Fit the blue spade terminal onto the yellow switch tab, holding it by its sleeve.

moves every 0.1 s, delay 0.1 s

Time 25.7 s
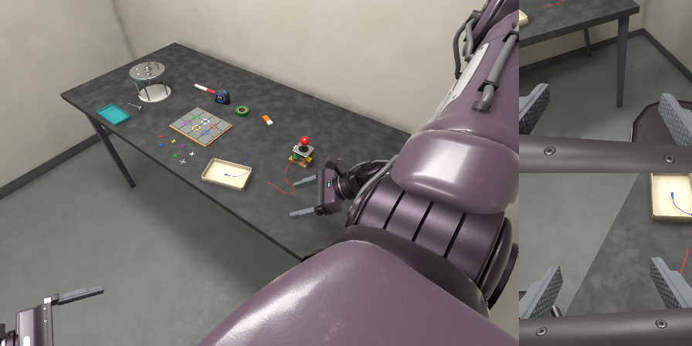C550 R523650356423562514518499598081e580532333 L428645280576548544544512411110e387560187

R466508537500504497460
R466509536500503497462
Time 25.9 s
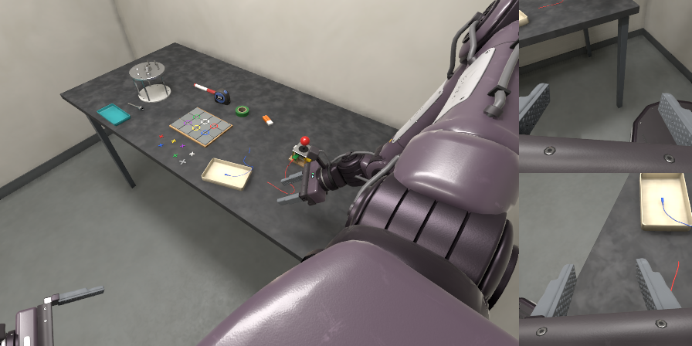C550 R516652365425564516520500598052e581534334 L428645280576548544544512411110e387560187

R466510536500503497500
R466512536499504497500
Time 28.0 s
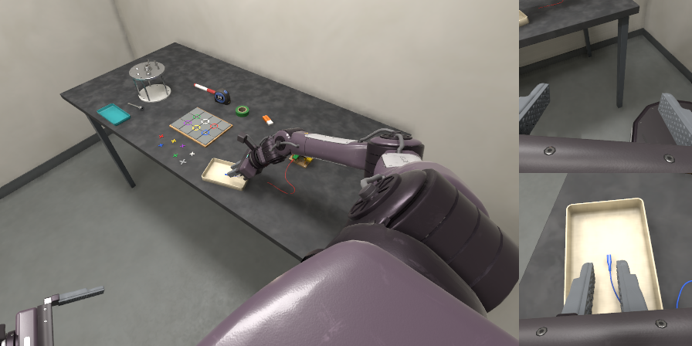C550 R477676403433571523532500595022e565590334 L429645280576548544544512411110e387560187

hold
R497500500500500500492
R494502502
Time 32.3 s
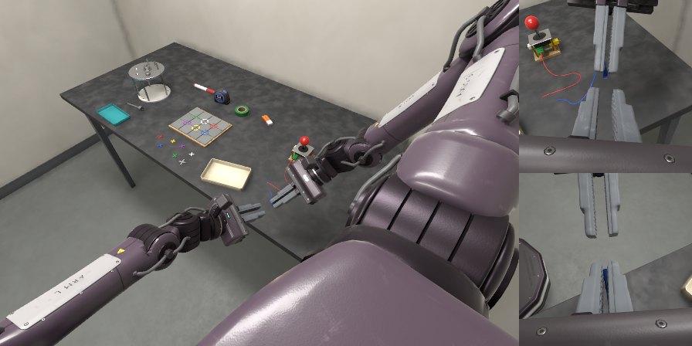C550 R512649349425561475453476585004e581535333 L504649345574543552546523414013e420585246

L504502502
hold
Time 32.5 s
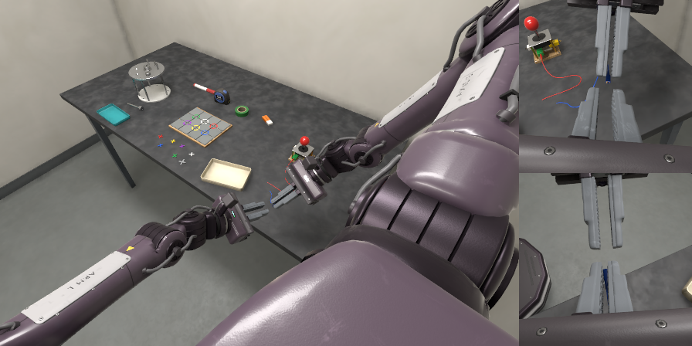C550 R512649349425561475452477585004e581535333 L506650347574543552547523415013e423586248

hold
L500499498
R500499498
hold
L500499498
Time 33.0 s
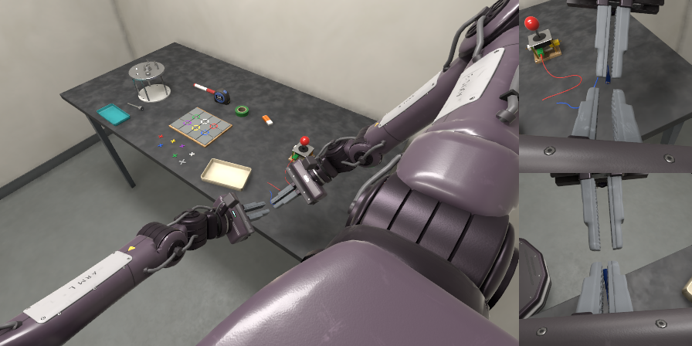C550 R512649349425561475452477585004e581535333 L506650347574543553547524415013e424586248

L500499497
R500499499
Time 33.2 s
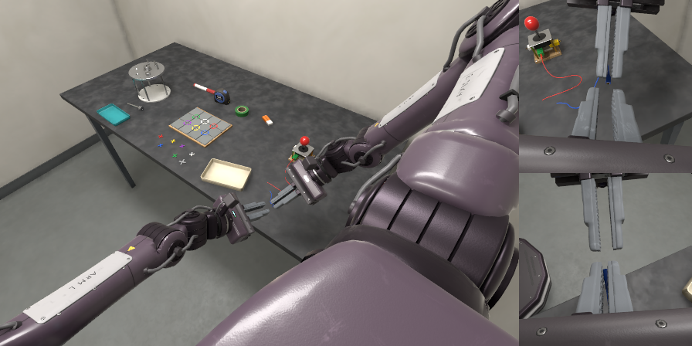C550 R512649349425561475452477585004e581535333 L506650347573543553547524415013e424586248

hold
hold
L503500500
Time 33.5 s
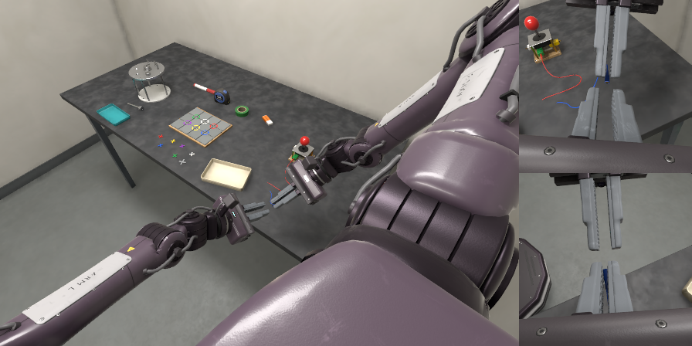C550 R512649349425561475452477585004e581535333 L506650347573543553547524415013e423586248

L506502501
L507504502499500500500
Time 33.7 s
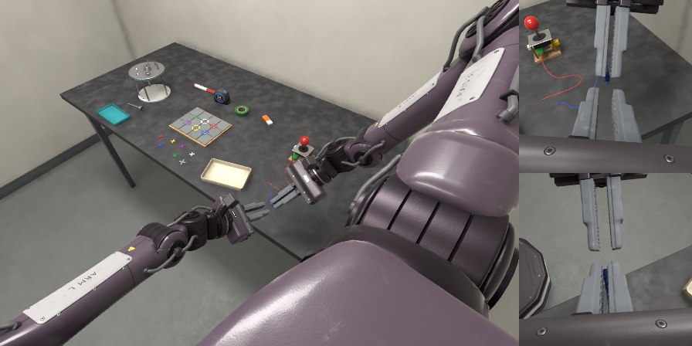C550 R512649349425561475452477585004e581535333 L507650347574543553547524415013e424586248

L507504503
L507503502500500501500
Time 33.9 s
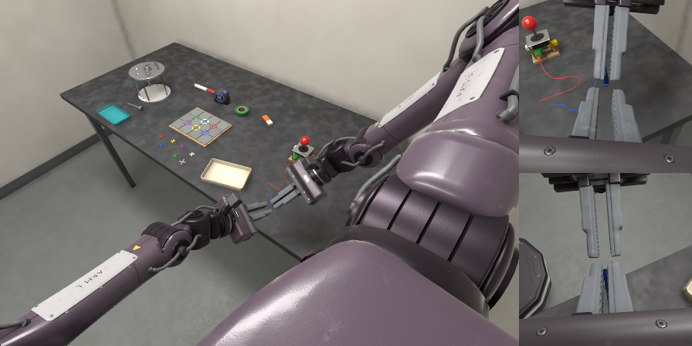C550 R512649349425561475452477585004e581535333 L508651348574543552547523415013e426587249

L504502501
L502501501
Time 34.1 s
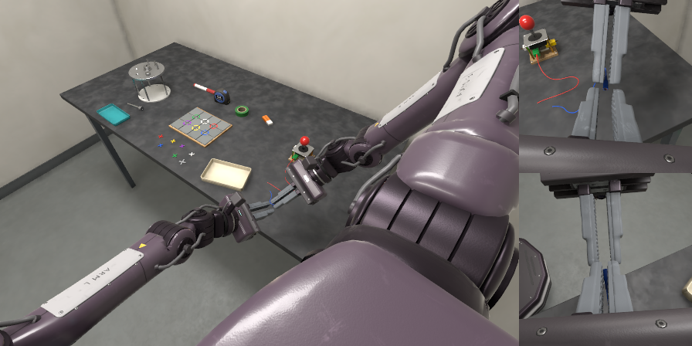C550 R512649349425561475453477585004e581535333 L510652349573544552547523415013e428587250

L502500500
hold
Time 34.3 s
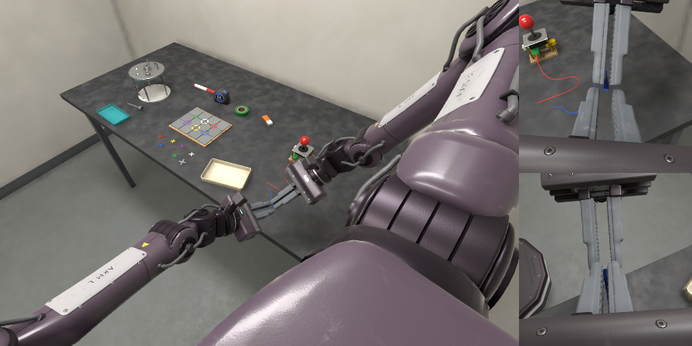C550 R512649349425561475452477585004e581535333 L510652349573544552547523415013e429587250

hold
L500499498500499500487
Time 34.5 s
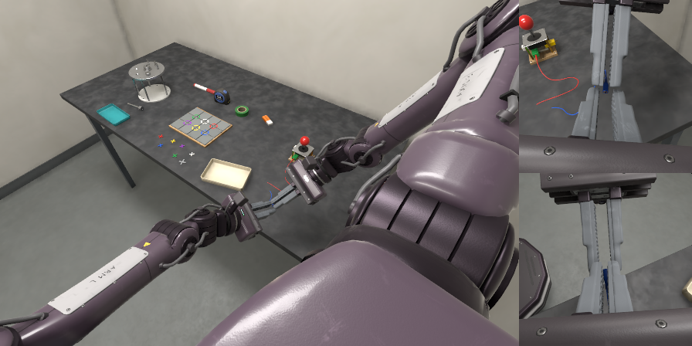C550 R512649349425561475452477585004e581535333 L511652349573544552547523415013e429587251

hold
hold
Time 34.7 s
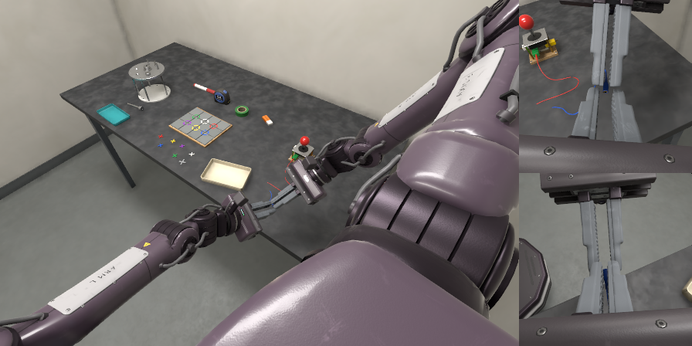C550 R512649349425561475452477585004e581535333 L511652349573544553547523415013e429587250

L500499499
hold
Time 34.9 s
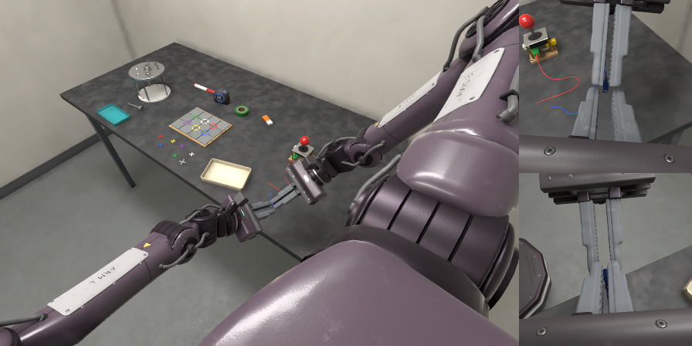C550 R512649349425561475452477585004e581535333 L511652349573544553548523415013e429587250

hold
L500499498
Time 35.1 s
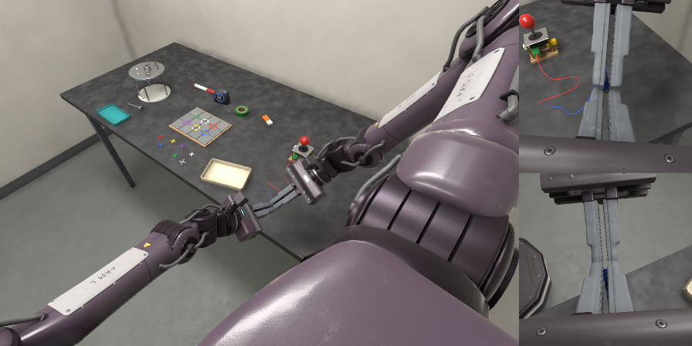C550 R512649349425561475452477585004e581535333 L511652349573544553548523415005e429587250

hold
hold
R500499499500500500510
R500499499500500500507
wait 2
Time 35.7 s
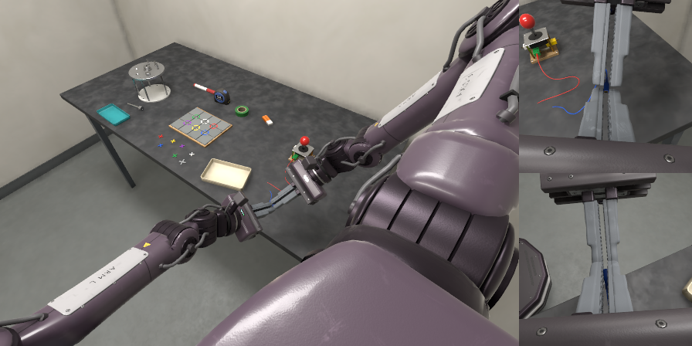C550 R512649349425561475452477585004e581535333 L511652349573544553548523415005e429587250

hold
hold
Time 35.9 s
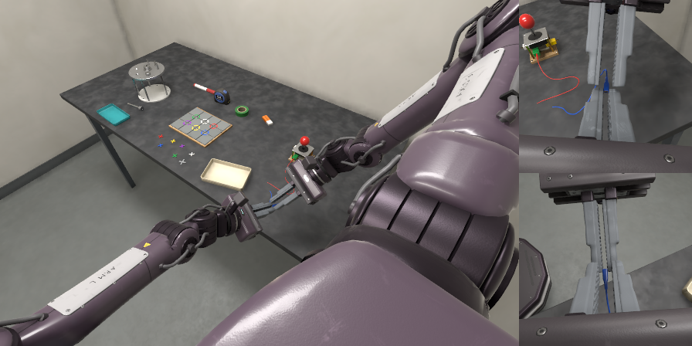C550 R512649349425561475452477585011e581535333 L511652349573544553547523415005e429587250

R502499499500500499500 L500499498501501500500
R504500501499500498500 L500499499502501501500
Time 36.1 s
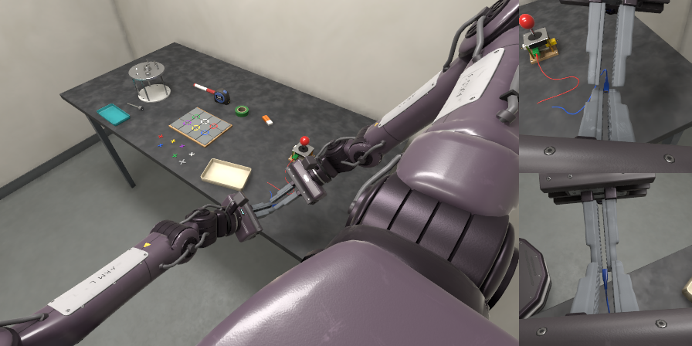C550 R512649349425562475452477585011e581535333 L511652349573544553547523415005e429587250

R506501502497500495500 L500498499504500502500
R507502503496500492500 L499498499507500504500
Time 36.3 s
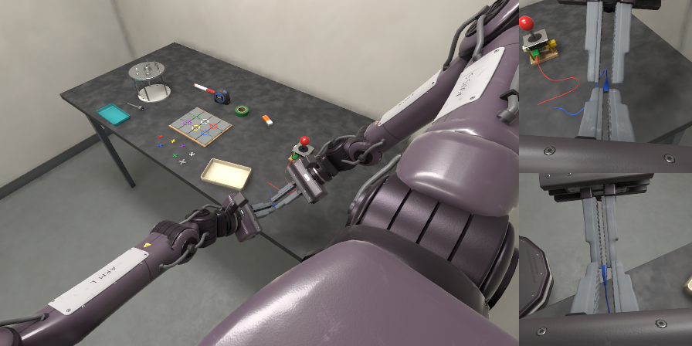C550 R513650350427563474452479585011e581535333 L511652350573543553546526415005e429587251

R505502502494500490500 L499499499510501505500
R503502500492499487500 L499499499512502506500
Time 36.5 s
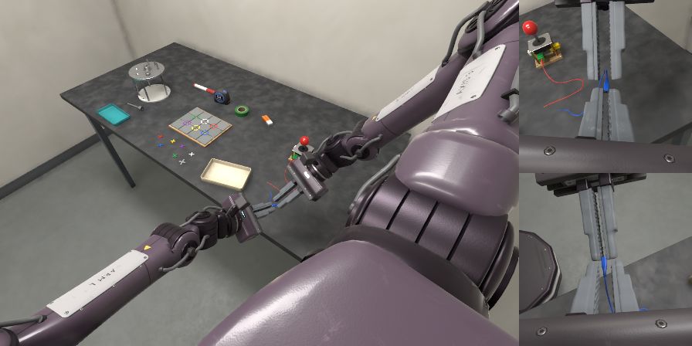C550 R514650351431567472451486586011e580534333 L510652350571543555545532417005e428587250

R501502500492499486500 L500499499513502507500
R501502499492499486500 L499498500513501507500
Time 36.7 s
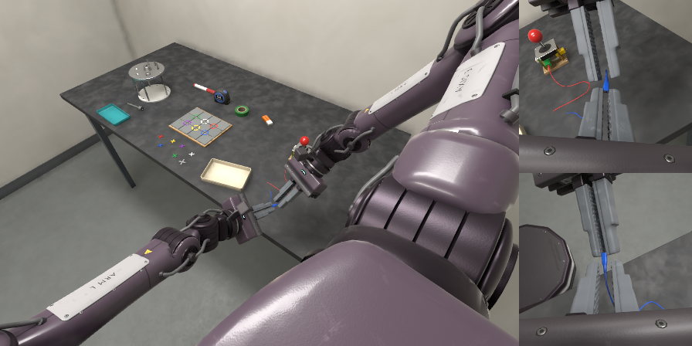C550 R515651352439572467449497586011e579533334 L510652350570541558542543420005e428588250

R501502498491498485500 L500498499513501507500
R501501498491497485500 L500498499513502507500
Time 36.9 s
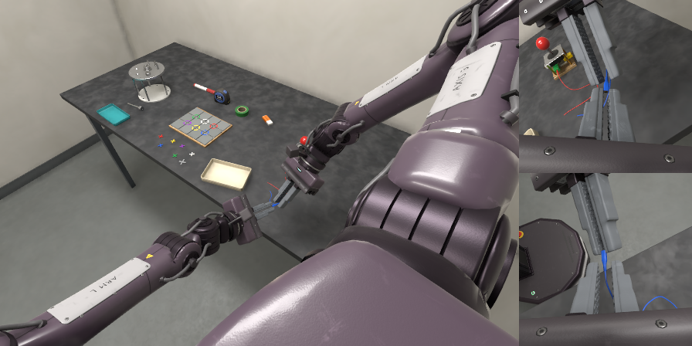C550 R515652352447575461449508585011e577534335 L510652350569539562539553424005e428588250

R501500498491498487500 L500498499513502507500
R501499497490498489500 L500498499513502506500
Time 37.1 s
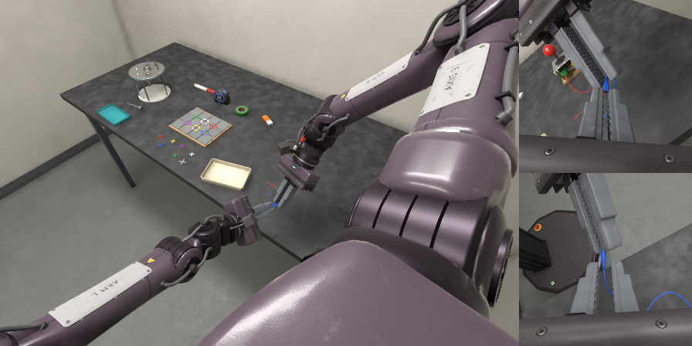C550 R515652352456578455449520583011e574535338 L510652350567536564534562429005e428588249

R500498497489498491500 L500498499513501506500
R499498497488498492500 L499499499513501507500
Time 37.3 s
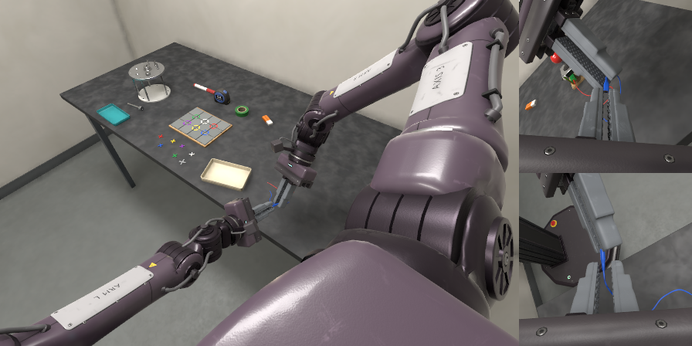C550 R515652351463577448450531581011e570536340 L510652350567533567530570436005e428588249

R499498497489499493500 L500498499512502507500
R499499496491499494500 L500498499510501506500
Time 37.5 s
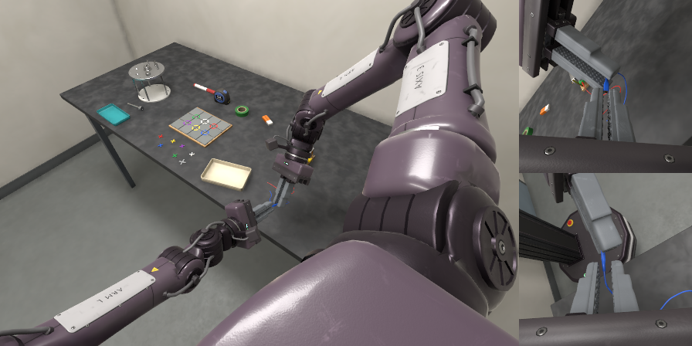C550 R515652351469574440451541577011e563537343 L510652350566530569525578443005e428589249

R500498497493499496500 L500498499508501504500
R500498498495500497500 L500499499505501502500
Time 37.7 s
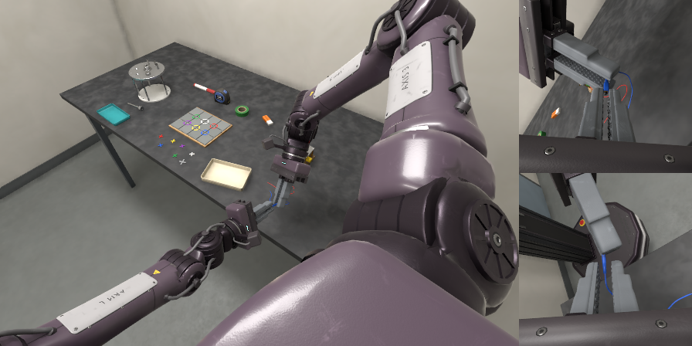C550 R515652350472571435452548573011e559538345 L510651350565528571521583448005e429589249

L500499499503500501500
R500499498499500500500
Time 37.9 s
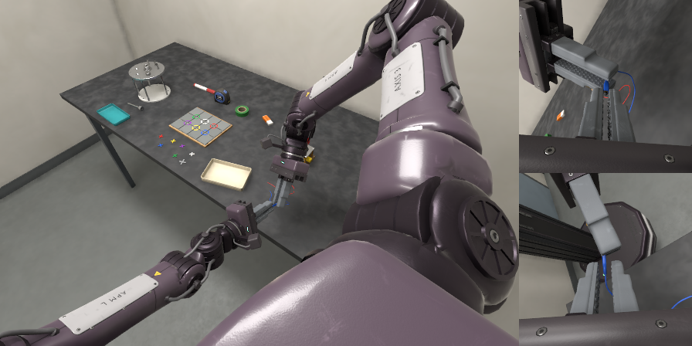C550 R515652350474569433453552572011e556538346 L510651351565526571520585451005e429589249

hold
hold
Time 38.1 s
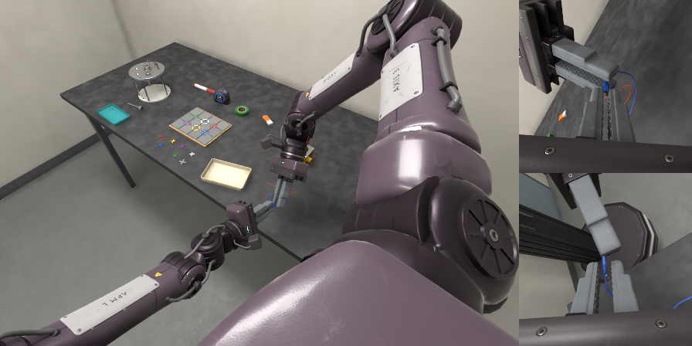C550 R515652350473569432453552571011e555539346 L510651351565526572520585451005e429590249

R500498498501500500488
hold
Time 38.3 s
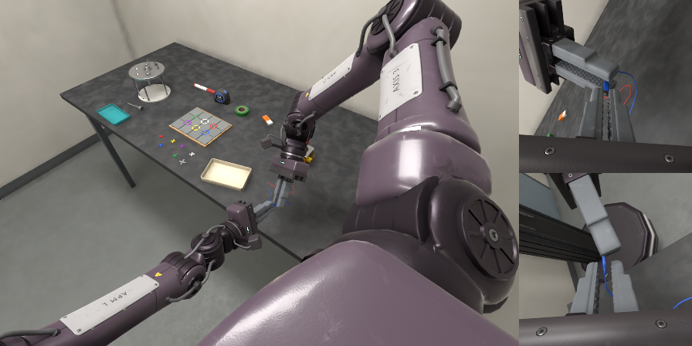C550 R515652350473569432453552571011e555539346 L510651351565526572520585451005e429590249

hold
hold
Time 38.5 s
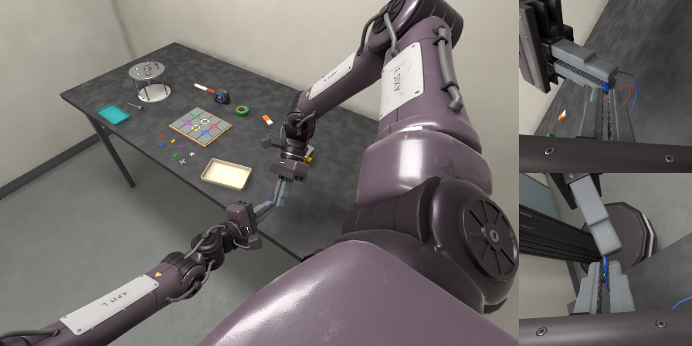C550 R514652350473569433453552572003e556538346 L510651351565526571520585451005e429590249

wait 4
L500499498500500500517
hold
hold
R500499499
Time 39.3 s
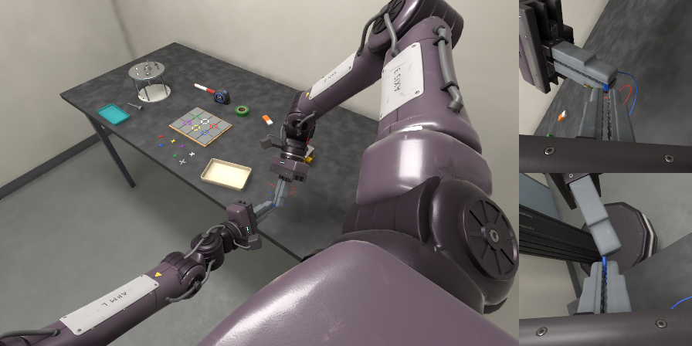C550 R514652350473569433453552572003e556538346 L510651350565526571520585451005e429590249

hold
hold
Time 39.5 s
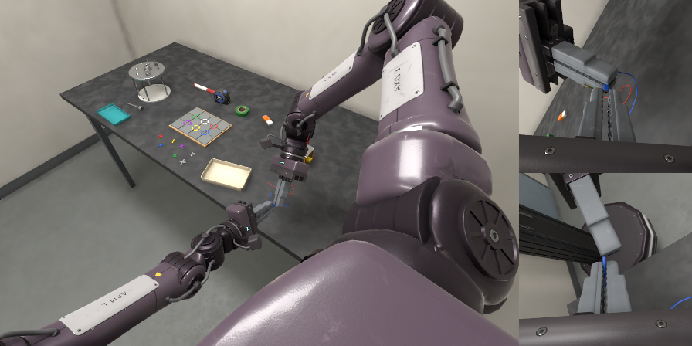C550 R514652350473569433453552572003e556539346 L510651351565526571520585451012e429590249

hold
hold
R502499500500501500500 L498497496
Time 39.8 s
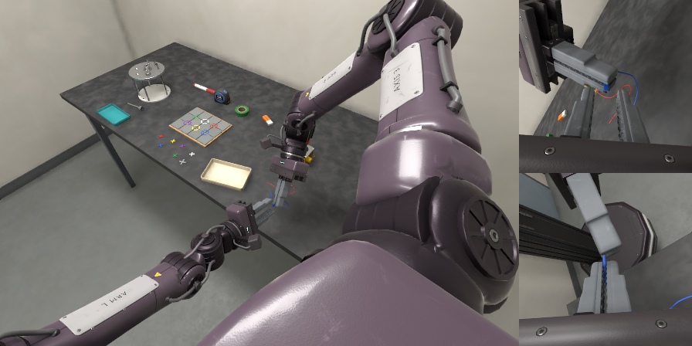C550 R514652350473569433453552572003e556539346 L510651350565526571520585451022e429590249

R504499502501502500500 L494496492
R508500505503505499500 L490493487
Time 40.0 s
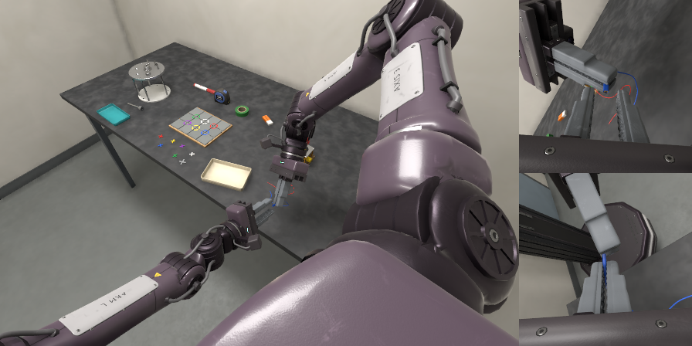C550 R515652351473569433453552572003e556539346 L510651350565526571520585451022e429589249

R511501509504508499500 L486490480
R515502514505511499500 L484487474
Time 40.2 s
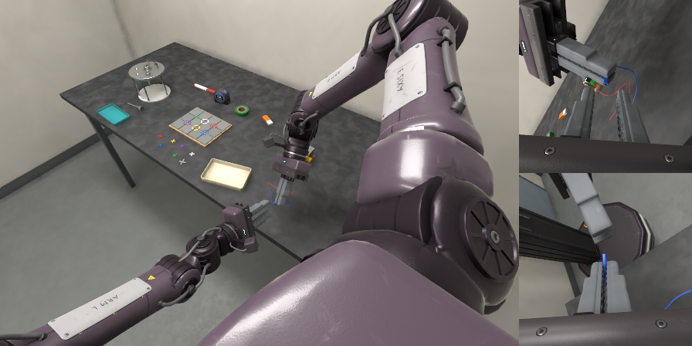C550 R516652352471570435456551574003e558538345 L507650348565526571520585451022e425588247

R520504520507513498500 L483484471
R523506523508515498500 L484484473
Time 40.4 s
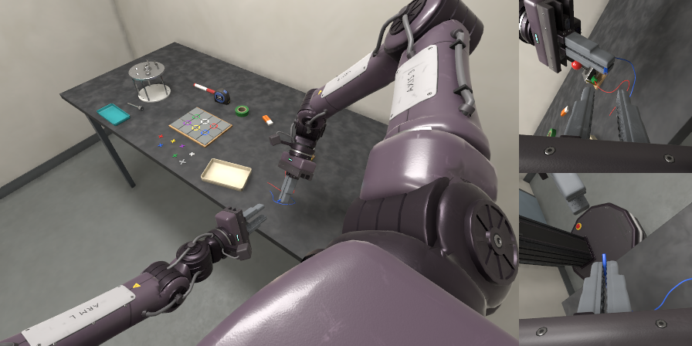C550 R520653356467573440463548580003e563539344 L504647342565526572520585451022e419585244

R523507523508516498500e529512488 L488486478
R523508524508516498500e529515487 L492489483
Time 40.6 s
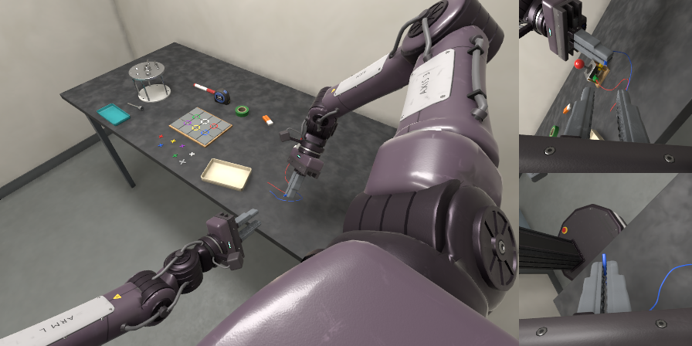C550 R525655361461577449473544586003e569540342 L500644336565526572520585451022e412582241

R524509525509516498500e524515486 L495492488
R524509525508516497500 L497496493
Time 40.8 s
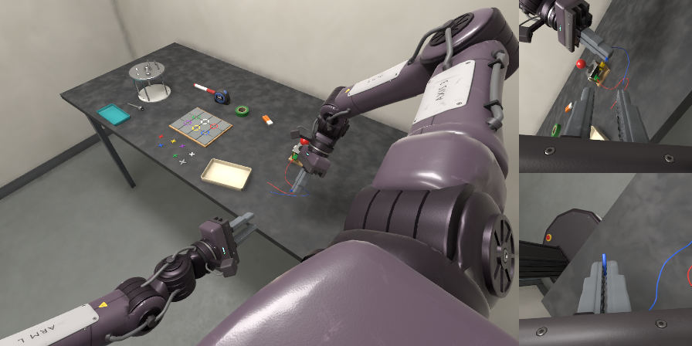C550 R529657367456580459485539591003e576544339 L498641333565526572520585451022e409580239

R522509524508515498500 L499498496
R522510524508515498500
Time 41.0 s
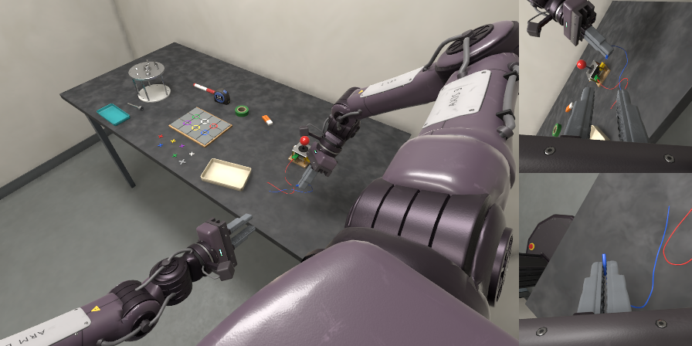C550 R535659374454583470498533594003e580546336 L497640331565526571520585451022e407578238

R522511524508516498500
R523512526509516498500
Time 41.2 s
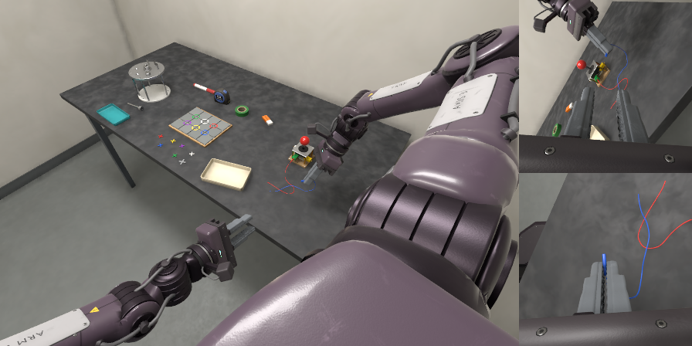C550 R539662379452585480509528596003e582546334 L497640331565526571520585451022e407578238

R523513527509516498500
R522514527508516498500
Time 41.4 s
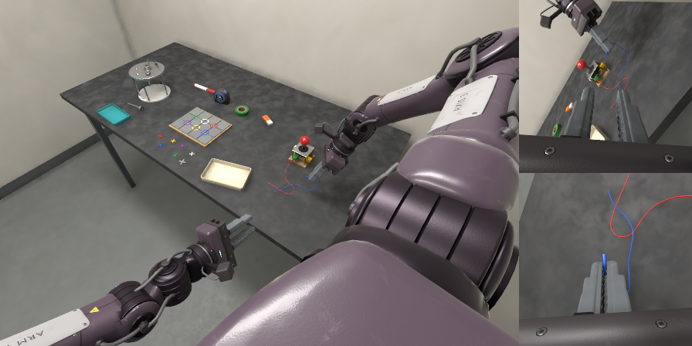C550 R545665386451587491521521595003e583547334 L497640331565526571520585451022e407578238

R521514528508516498500 L500499499
R520515530509516498500
